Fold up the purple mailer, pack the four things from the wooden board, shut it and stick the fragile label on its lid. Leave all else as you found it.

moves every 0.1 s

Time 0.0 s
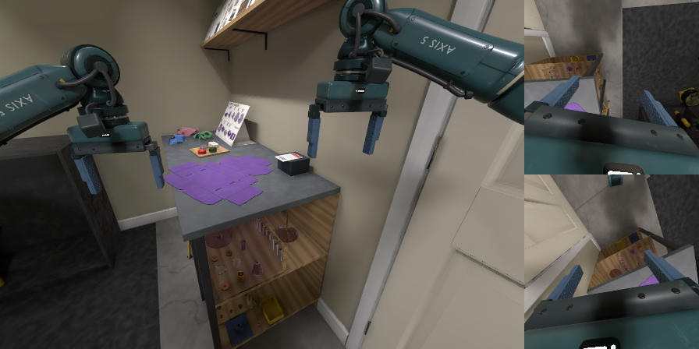C524 R537527343500600499402499482110e591505301 L432543340500600501402500482110e396521282 E489525

hold
R500498500 L500498500
R500493500e500493500 L500493500e500493500
R500487500e500486500 L500487500e500486500
R500481500e500481500 L500481500e500481500
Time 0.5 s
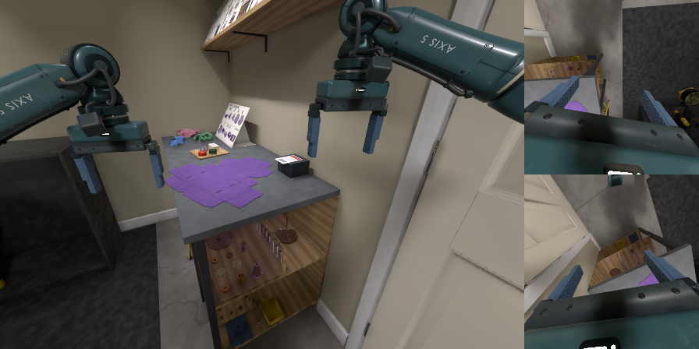C524 R537527343500600499402499482110e590506301 L432543340500600501402500482110e396522282 E489525

R500476500e499479500 L500476500e501478500
R500475500e498477500 L500474500e501477500
R500478500e499479500 L500478500e500479500
R500480500e500480500 L500481500e500480500
R500480500e500480500 L500481500e500481500
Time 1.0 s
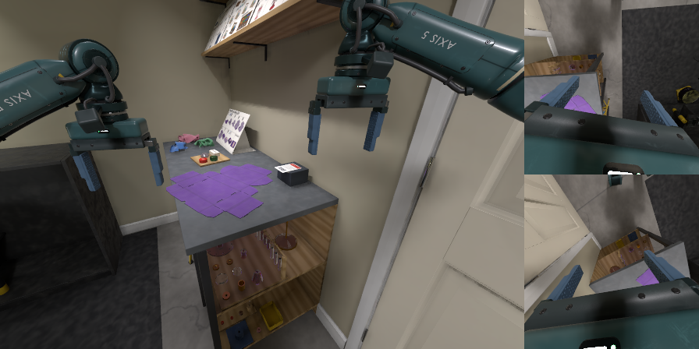C524 R538526343500600499402500482110e590505301 L432542340500600501402500482110e397520282 E489525

R500480500e500480500 L500480500e500480500
R500480500e500480500 L500480500e500480500
R500480500e500480500 L500480500e500480500
R500481500e500480500 L500481500e500480500
R500481500e500481500 L500481500e500481500
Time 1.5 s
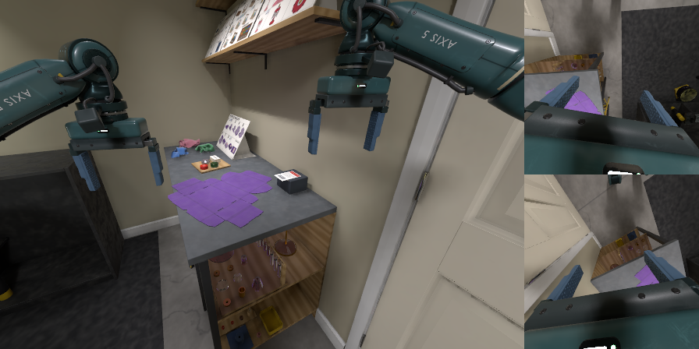C524 R538525343500600499402500482110e590505301 L432542340500600501402500482110e397521282 E489525

R500482500e500481500 L500481500e500482500
R500481500e500481500 L500482500e500481500
R500481500e500481500 L500481500e500481500
R500484500e501483501 L500484500e499483500
R500490500e503486501 L500490500e498486500
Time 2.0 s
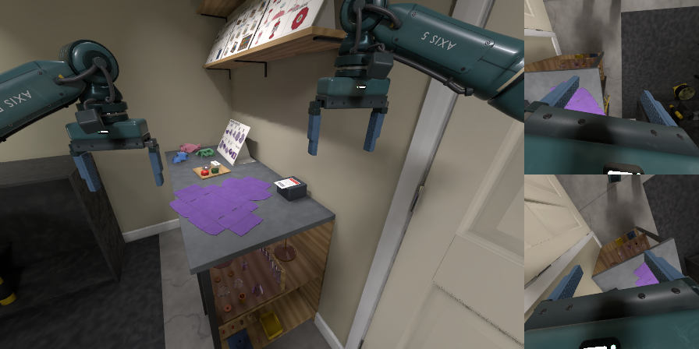C524 R538526343500600499402500482110e590506301 L432542340500600501402500482110e397522282 E489525

L500496500
hold
hold
hold
hold
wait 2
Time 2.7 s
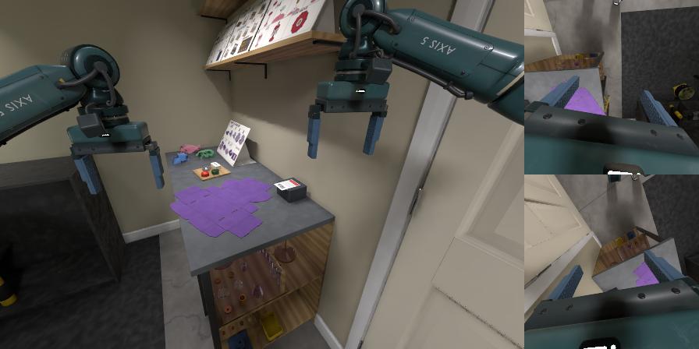C524 R538527343500600499402499482110e591505301 L432543340500600501402500482110e396521282 E489525

B501502498
B502504497
B502506496
B503507495
B503508494
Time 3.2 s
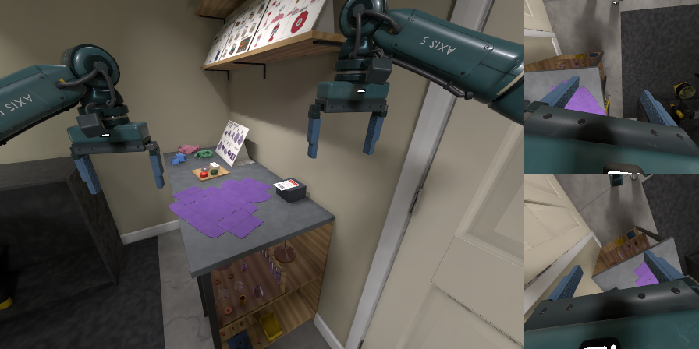C524 R538527343500600500402499482110e591505301 L432543340500600501402500482110e396521281 E489525

B504509493
B505511492
B505513491
B506514490
B507515489
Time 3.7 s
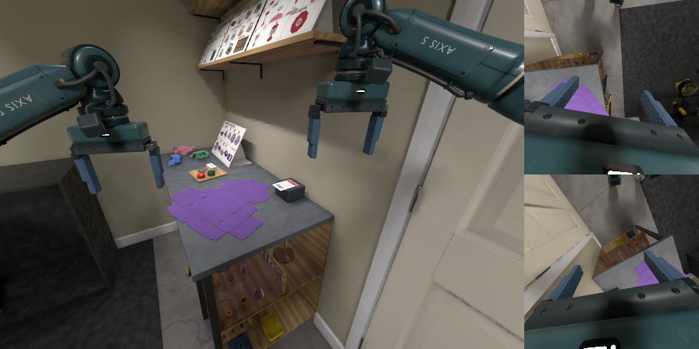C524 R538527343500600500402499482110e591505301 L432543340500600501402500482110e397521281 E489525

B507516488
B507518487
B508519486
B509520485
B509522484
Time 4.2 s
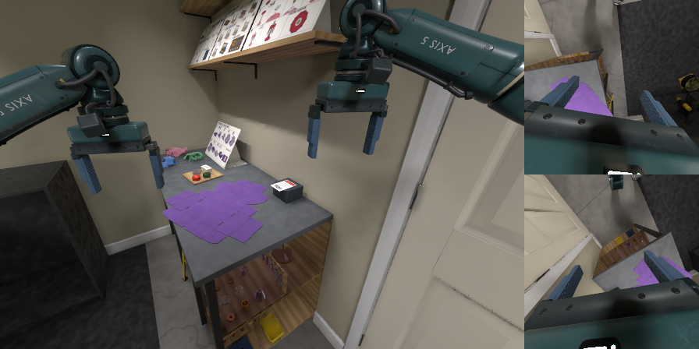C524 R538527343500600499402499482110e591505301 L432543340500600501402500482110e397521281 E489525

B510523483
B511524482
B511525481
B511526480
L500500500 B512527480
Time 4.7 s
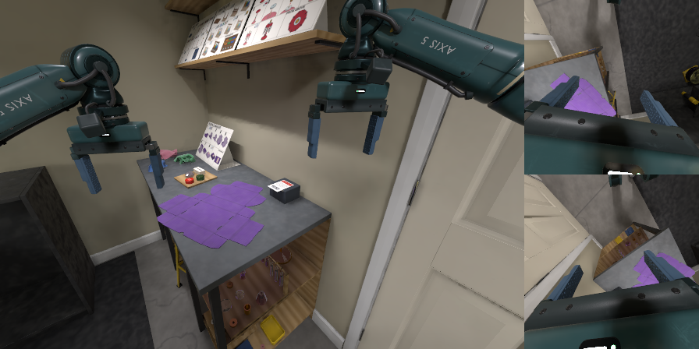C524 R538527343500600499402499482110e592505301 L432543340500600501402500482110e397521280 E489525

B513529479
B513530478
B513531478
B513531477
B514532476
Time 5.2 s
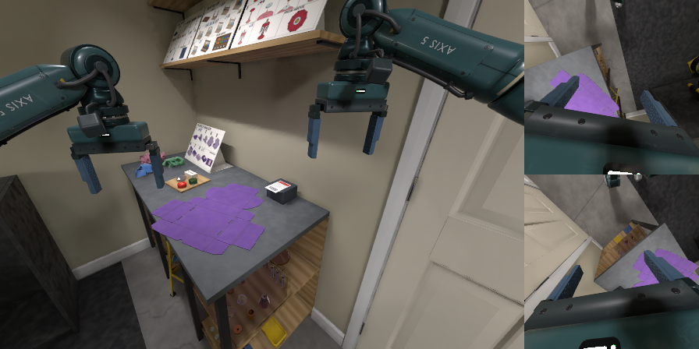C524 R538527343500600500402499482110e592505302 L432543340500600501402500482110e397521280 E489525

B515533475
B515534475
B516535474
B516536474
B516537473
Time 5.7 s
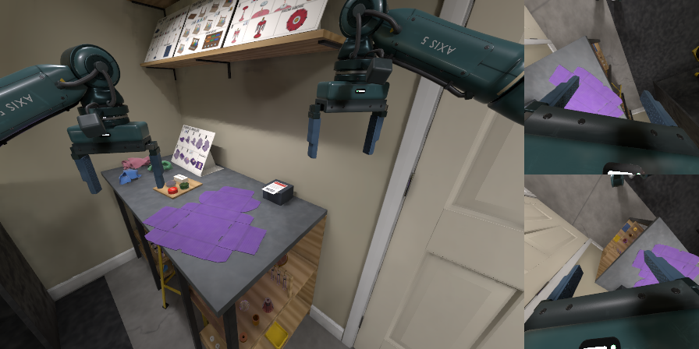C524 R538527343499600499402499482110e592505301 L432543340500600501402500482110e398521280 E489525

B516537472
B516537472
B517538472
B517538472
B518539471
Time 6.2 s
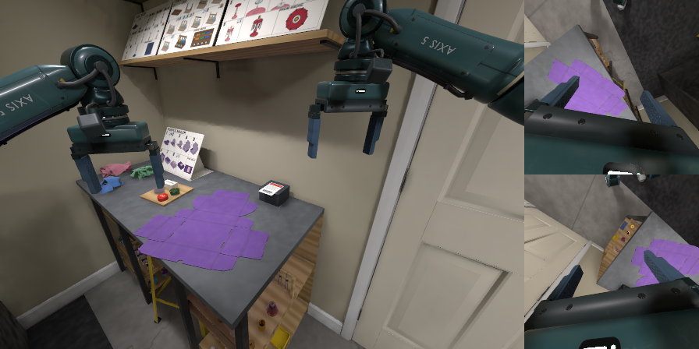C524 R538527343500600499402499482110e592505301 L432543340500600501402500482110e398521280 E489525

B518539471
B517539471
B517540471
B518540470
B518540470
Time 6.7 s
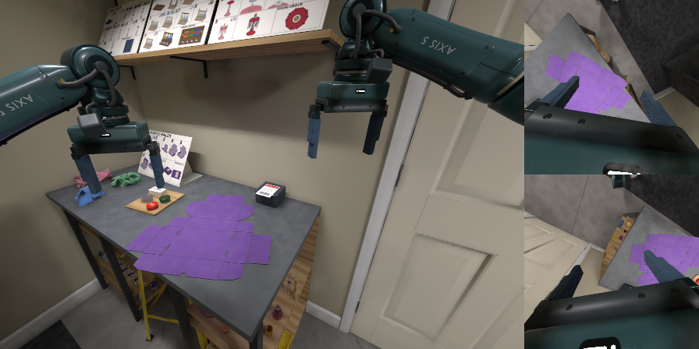C524 R538527343500600500402500482110e592505302 L432543340500600501402500482110e398521280 E489525

R500500501 B518540470
B518541470
B518540470
B518540470
B518541470
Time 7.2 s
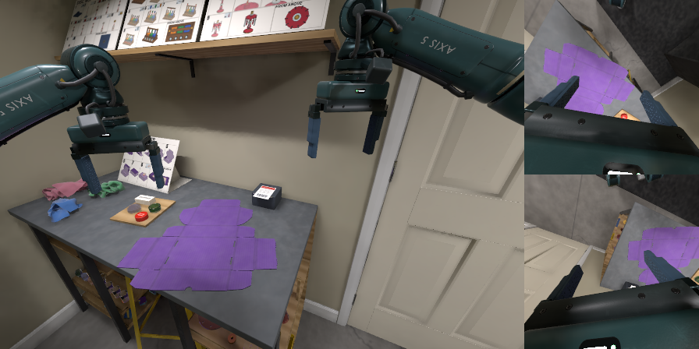C524 R538527343500600500402499482110e591505301 L432543340500600501402500482110e396521282 E489525

B518541470
B518540470
B518539470
B518539471
B517539471
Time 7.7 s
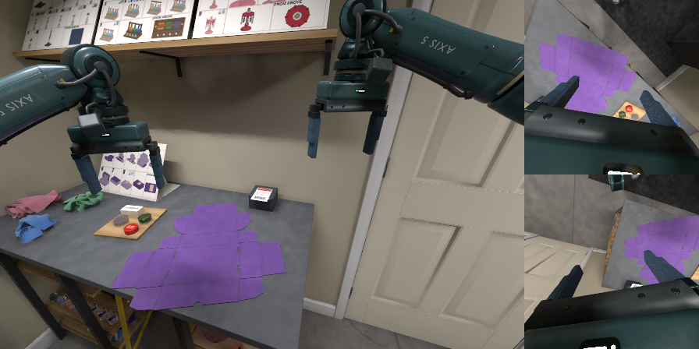C524 R538527343499600499402499482110e592505301 L432543340500600501402500482110e398521280 E489525

B517539472
B517539472
B517538472
B516537472
B516536473
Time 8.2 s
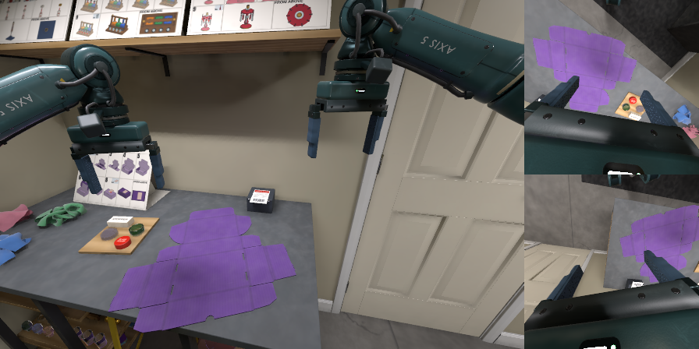C524 R538527343500600499402499482110e592505301 L432543340500600501402500482110e398521280 E489525

B516536473
B516535474
B515535474
B515533475
B515533476
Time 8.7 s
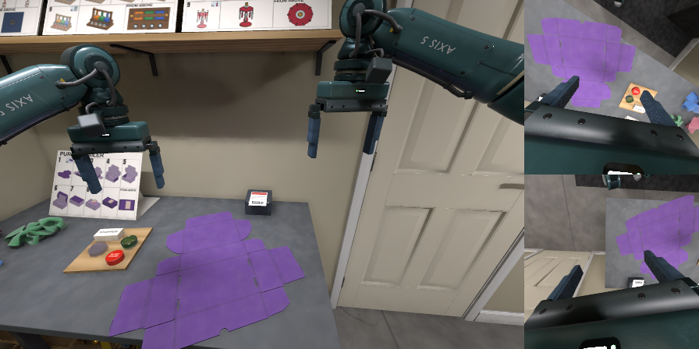C524 R538527343500600500402499482110e592505301 L432543340500600501402500482110e398521280 E489525

B514532477
B513531477
B513530477
B513529478
B512528479
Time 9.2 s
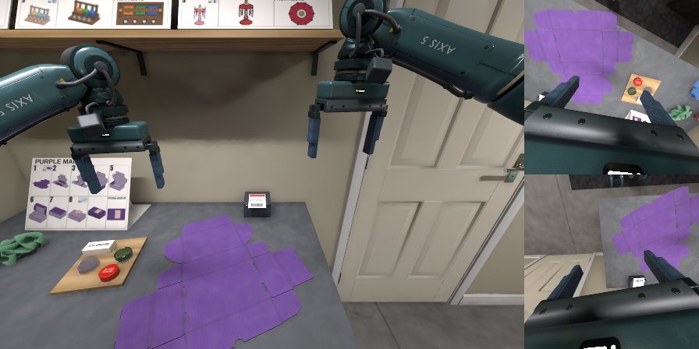C524 R538527343500600499402499482110e592505301 L432543340500600501402500482110e397521280 E489525

B512527480
B511526481
B511525482
B510524483
B510522483
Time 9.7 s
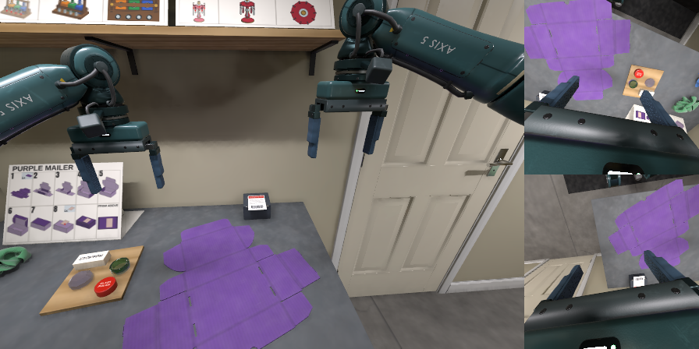C524 R538527343500600499402499482110e592505301 L432543340500600501402500482110e397521281 E489525

B509521484
B509520485
B508519486
B507518487
B507516488
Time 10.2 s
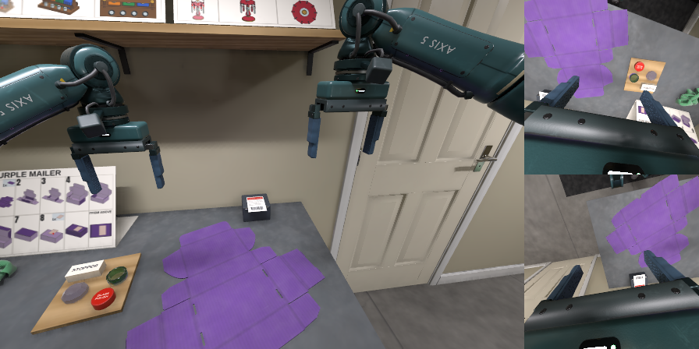C524 R538527343500600499402499482110e591505301 L432543340500600501402500482110e397521281 E489525

B506514490
B506513490
B505512491
B504511492
B504509494
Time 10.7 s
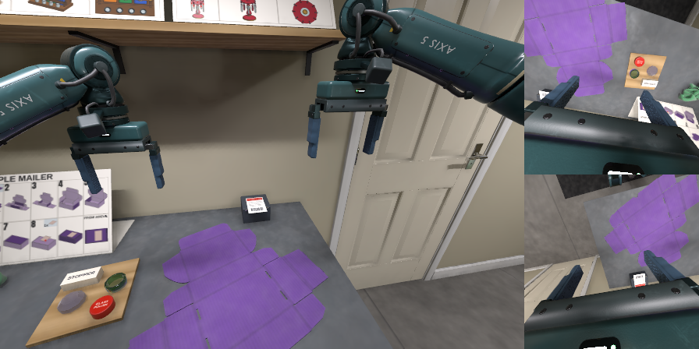C524 R538527343500600499402499482110e591505301 L432543340500600501402500482110e397521281 E489525

B503508495
B503506495
B502505496
hold
B500502499
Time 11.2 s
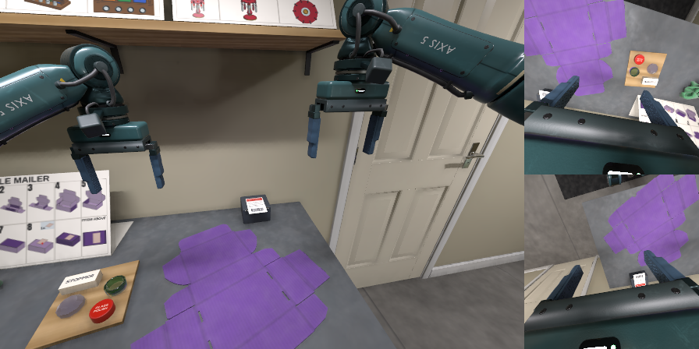C524 R538527343500600499402500482110e591505301 L432543340500600501402500482110e396521282 E489525

hold
hold
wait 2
E504507
E518528
E534554
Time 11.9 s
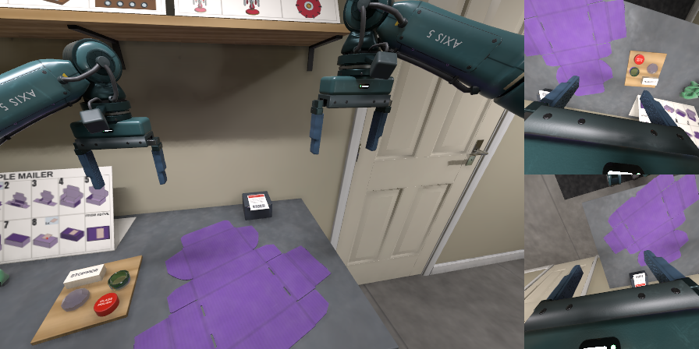C526 R540526343500600499401499484110e592505299 L434543342500600501401500484110e397520284 E491527

E545570
E540564
hold
hold
hold
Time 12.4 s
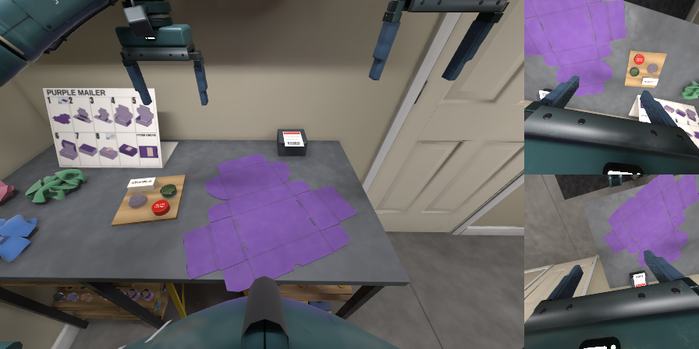C542 R559521338499600500400499501110e603499286 L455537355500600501400500502110e409515304 E501543

hold
hold
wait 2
R490521503501497501460e502500498 L512516491501497500460e493499496
R480543507502494502460e503501497 L523532482503494500460e488496493
R477551508502494502460e503507502 L527538479503493500460e490495493
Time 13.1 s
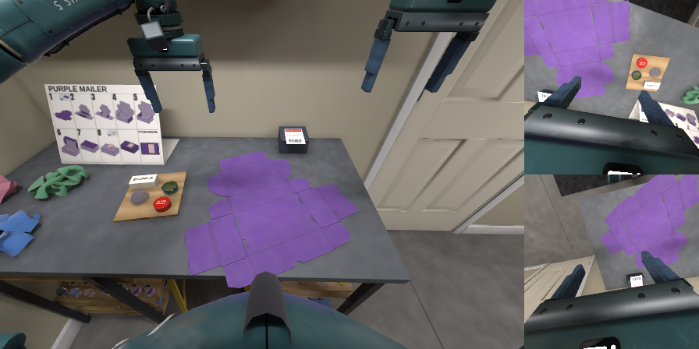C543 R556529339498600501400498497097e604499285 L461543351500600503400500498099e407514303 E501543

R477550508503494502460e501513508 L527538479502493499460e495500497
R477551509503494502460e500517511 L527538479502494499460
R477551509503493502460e498522514 L527539479503494500460
R477550508503493502460 L527539479503493500460
R478550508503494502465 L525539480503493499463
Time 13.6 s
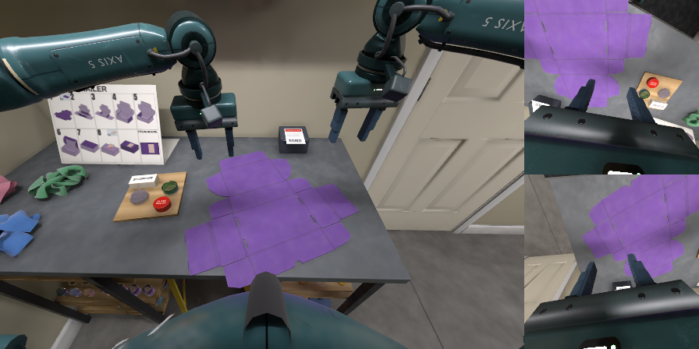C543 R543557343495600505401496485052e603508291 L475564340499600508401501485054e407517305 E501543

R479550508503494502500 L523539482503494499500
R480551507503493502500 L522542483503494499500e510521509
R483552506503494502500 L520544485503494499500e511524509
R486553505503494501500 L516546488503494499500
R490553504503494501500 L510547492503493499500
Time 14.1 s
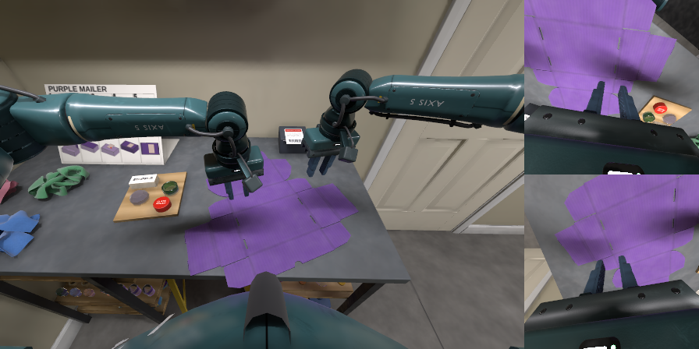C543 R533586347491599510404494474026e599521298 L487588331500599514404503473026e413528309 E501543

R494555503503493502500 L505550495503493499500
R498555502503493502500e500524503 L502550499503494499500
R500551501503494501500 L501547500503494499500
R500531500 L500529500
R500510500
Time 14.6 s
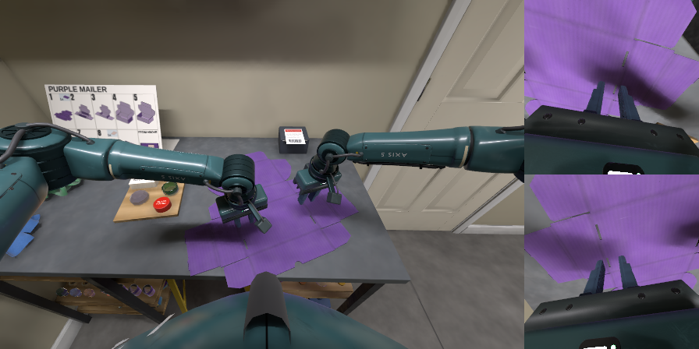C543 R531612347488598513407493463026e598533301 L488612330499598518407506463026e416541310 E501543

R500500500501500500500
hold
hold
hold
L500500500
R499506500 L500507500
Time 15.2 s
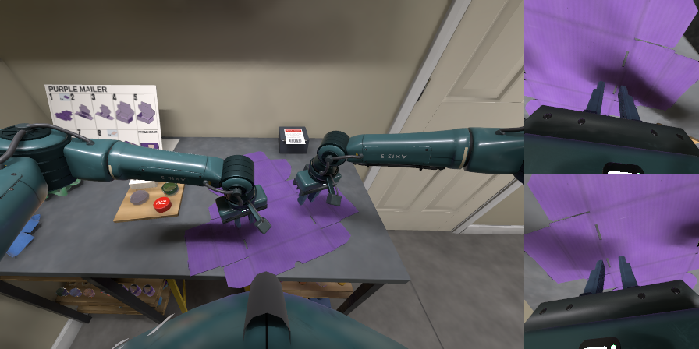C543 R531612347488598514407493463026e598533301 L488612330499598519407506463026e415541310 E501543

R497518499 L502519501
R497525499 L503524501
R498521499 L501521500
R500515499 L500515499
R500512500 L500512500
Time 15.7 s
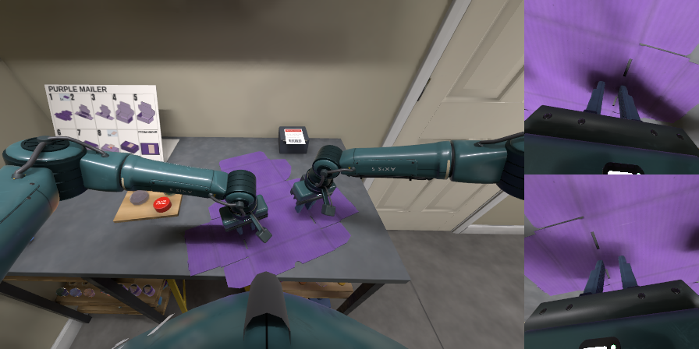C543 R530622347488598514407493463026e596538302 L489622330499598519407506463026e417546310 E501543

R500509500 L500509500
R500504500
hold
hold
R500504501 L500506500
R500506501 L500507501
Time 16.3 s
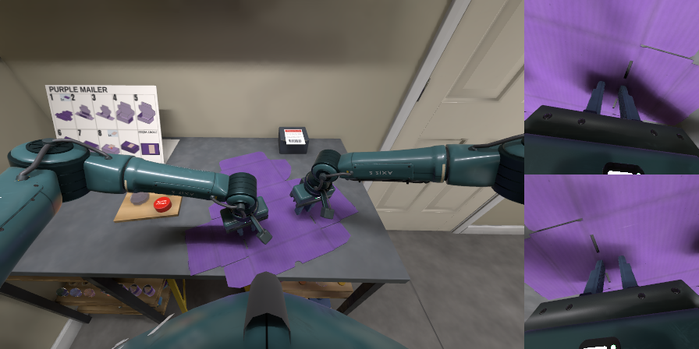C543 R530624347488598514407494463026e595540303 L489623331499598519407506463026e418547311 E501543

R500507501500502501500 L498507503500502499500
R499507501500504501500 L496507506500504499500
R497507501499507500500 L492507512500506499500
R495507500499509500500 L488507518500509500500
R493507500499510501500 L487508521500510500500
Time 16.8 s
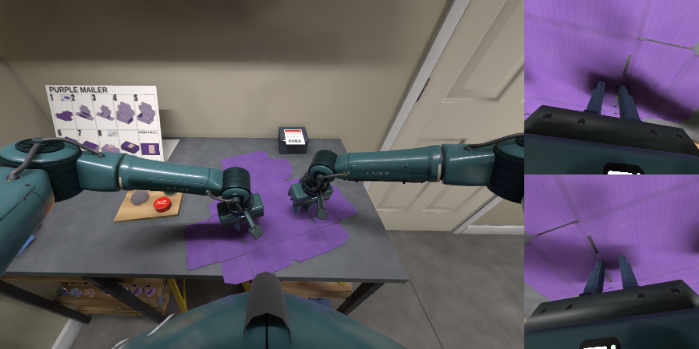C543 R529624348490598516404494474026e594540304 L487623335502598517404506474025e415546310 E501543

R493507499499510501500 L488508520501510500500
R494507499499508501500 L490508517501508500500
R495507499499505502500 L492508513502506500500
hold
L496507505
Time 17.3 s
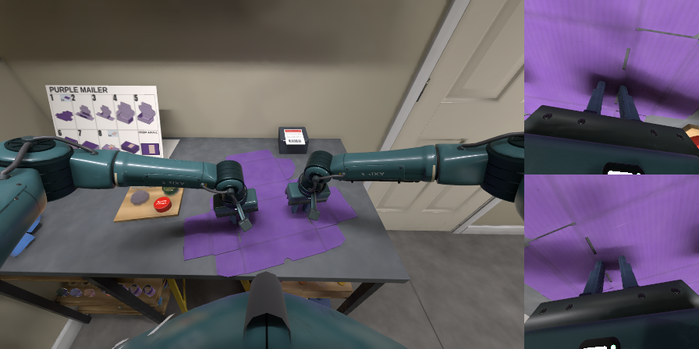C543 R527624348491598517401494484026e592540304 L484623340504598518401506484025e413545310 E501543

hold
hold
R497507499499503501500 L496508507501502500500
R496508498499505501500 L494508510500505500500
R495508498499506501500 L493509513500506499500
R494508497499506501500 L492508514501507499500
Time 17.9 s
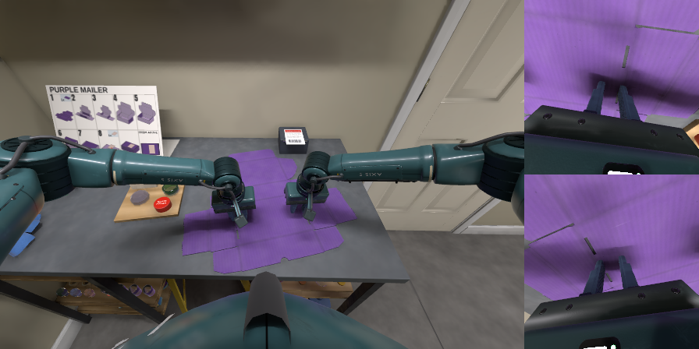C543 R527624348493598518401495491026e591540305 L482623343505598517401507491025e412545309 E501543

R495508497499506502500 L493509513501506500500
R495508497499504502500 L495509510501504500500
R497508497498502501500 L497509507501503500500
R497506497 L497507505
R497498497e501495500 L497499504
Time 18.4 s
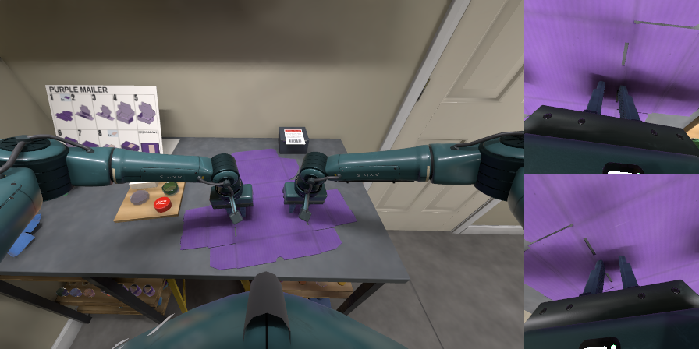C543 R526624347494598518400495497026e590540305 L481623345506598517400506497025e412545309 E501543

R499490500499500502511 L499491506502499498500
R509487519500497501500 L506488515502497492500
R518491535500495501520 L511490524503495487500
R522495542499494501500 L512494530502494485500
R522495543499493500514 L513495531502493484500
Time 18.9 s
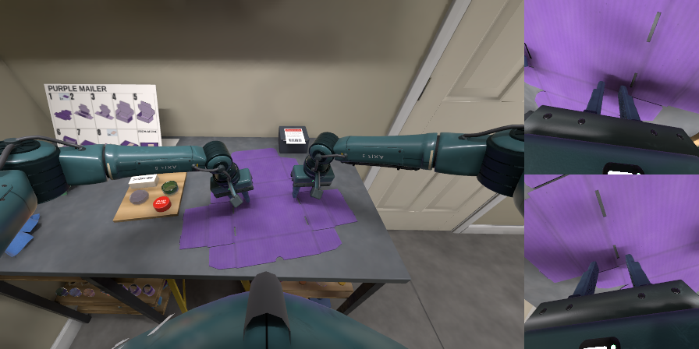C543 R533619361491598516401493489053e591538304 L485618356523595521404525489026e410545307 E501543

R522495542500493500500 L513494531502493484500e501507499
R521495539501494500500 L512494528502494485500
R513497525501496500500 L508496518501497490500
R504500508
hold
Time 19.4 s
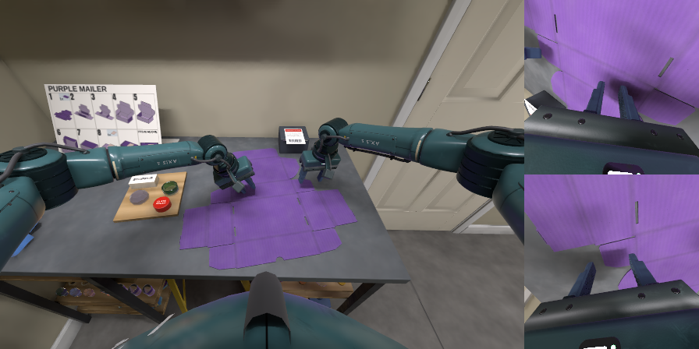C543 R540618375490598516402493481060e587541306 L489616365538589524411542483026e411549307 E501543

L500500500
hold
R500502500 L500501500
R498509501500501499500 L499508501
R497517501500502499500 L497516502500502500500
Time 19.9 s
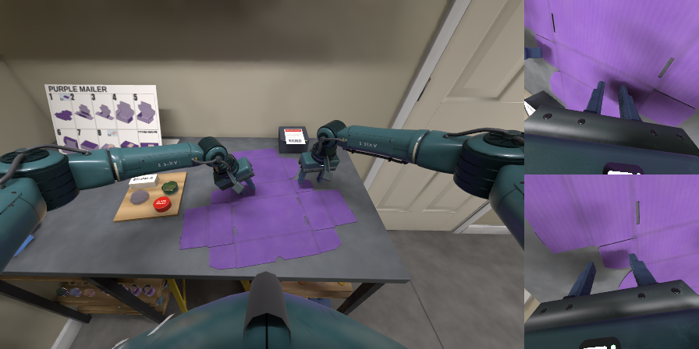C543 R540619375490598516402493482060e586542307 L489617366538589524411542484026e411549307 E501543

R496518500 L497520501
R498514499 L499519500
R499507500 L500514499
R500504501
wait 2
R499502501
